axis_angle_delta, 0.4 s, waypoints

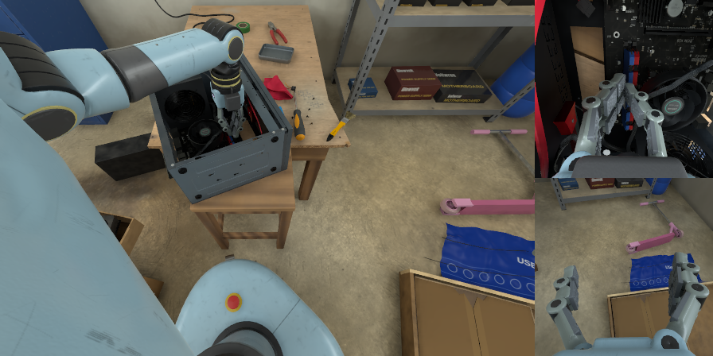R 526 -268 615, 83 21 -52, 36 -91 21, 104. L 364 420 508, -10 -4 -99, -92 37 8, 0. Camera 127 47 980, 36 36 -86, 70 -71 0

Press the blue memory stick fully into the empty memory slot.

right position: 0.0 0.0 0.0; rotation: 0.18 -0.95 -0.24 0.3
left position: 0.0 0.0 0.0; rotation: 0.63 -0.33 0.71 0.3
